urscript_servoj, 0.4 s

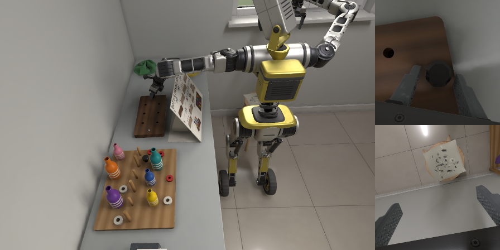R joints 118 41 -104 80 -70 97 -141, 498 -238 362, 0 0 -100, 0 100 0, 110. L joints 84 101 -120 90 -118 44 75, 269 664 57, 16 38 -91, 92 -39 0, 50. Torso joints 416. Base. Camera -923 401 1003, 69 3 -73, -1 -100 -5
servoj([2.0547, 0.7077, -1.8223, 1.4042, -1.2246, 1.7012, -2.4689]) # right
rq_move(0) # right
servoj([1.4745, 1.7612, -2.0947, 1.5685, -2.0551, 0.7693, 1.3029]) # left
rq_move(140) # left
set_torso([0.416])
set_base([0.000, 0.000, 0.0000])

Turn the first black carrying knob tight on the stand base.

servoj([1.4776, 1.7465, -2.0793, 1.5154, -1.9231, 0.7883, 1.1843]) # left
set_base([0.000, 0.000, 0.0001])
